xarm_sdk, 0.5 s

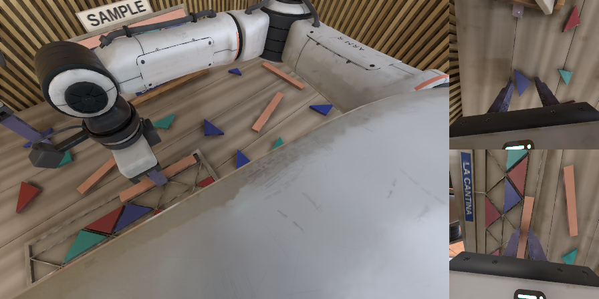R 347 15 888, 0 0 -100, 100 4 0, 22. L 637 263 869, 0 0 -100, -90 -43 0, 58. Base. Camera 128 -35 1269, 44 -27 -86, -52 -86 0
right.set_servo_cartesian([346.6, 14.7, 887.9, -180.0, 0.2, 92.4])
right.set_gripper_position(147)
left.set_servo_cartesian([636.9, 263.5, 869.0, 179.8, 0.2, -64.4])
left.set_gripper_position(388)
base.move(0.0, 0.0, 0.0)

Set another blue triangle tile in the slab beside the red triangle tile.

right.set_servo_cartesian([346.6, 14.7, 884.3, -179.8, 0.0, 92.4])
right.set_gripper_position(247)
left.set_servo_cartesian([636.9, 263.5, 869.3, 179.8, 0.2, -64.4])
left.set_gripper_position(122)
base.move(-0.2, 0.0, 0.0)
